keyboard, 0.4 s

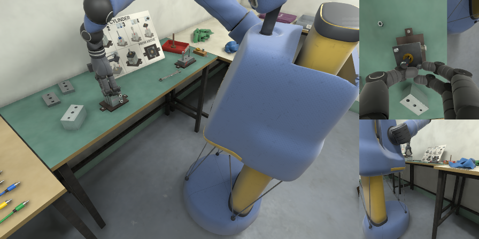R -303 531 716, 0 100 0, 65 0 -76, 0, tips 0 -14 158, 15 14 162, -15 -1 155. Base. Camera 1420, 3 69 72, 100 -4 0

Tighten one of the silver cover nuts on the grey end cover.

> w1 e6 thumb 0 -20 11 index 0 23 12 middle 0 6 3
